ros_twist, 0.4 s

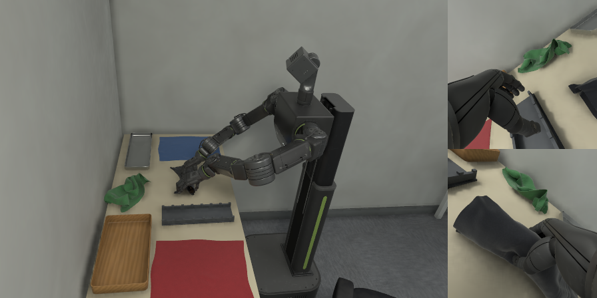R 535 -92 31, 2 13 -99, 100 1 2, 13, tips 14 30 102, 18 55 104, 4 57 104, -11 63 102, -23 57 92. L 557 104 119, 13 -15 -98, -99 0 -14, 60, tips 13 -3 104, 18 -76 106, 3 -76 105, -10 -76 102, -24 -77 91. Base. Camera 636 1297 1069, -16 -84 -52, -99 14 7

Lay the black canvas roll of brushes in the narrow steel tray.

right_twist: {linear: {x: 0.013, y: -0.005, z: 0.038}, angular: {x: 0.00, y: 0.00, z: 0.00}}
right_gripper: {position: 0.000}
right_thumb: {thumb_x: -0.001, thumb_y: -0.009, thumb_z: 0.004}
right_index: {index_x: 0.000, index_y: 0.003, index_z: 0.001}
right_middle: {middle_x: 0.000, middle_y: -0.004, middle_z: 0.000}
right_ring: {ring_x: 0.000, ring_y: 0.000, ring_z: 0.000}
right_little: {little_x: 0.000, little_y: -0.009, little_z: 0.000}
left_twist: {linear: {x: 0.000, y: 0.000, z: 0.000}, angular: {x: 0.00, y: 0.00, z: 0.00}}
left_gripper: {position: 0.060}
left_thumb: {thumb_x: 0.000, thumb_y: 0.000, thumb_z: 0.000}
left_index: {index_x: 0.000, index_y: 0.000, index_z: 0.000}
left_middle: {middle_x: 0.000, middle_y: 0.000, middle_z: 0.000}
left_ring: {ring_x: 0.000, ring_y: 0.000, ring_z: 0.000}
left_little: {little_x: 0.000, little_y: 0.000, little_z: 0.000}
cmd_vel: {linear: {x: 0.000, y: 0.000}, angular: {z: 0.000}}
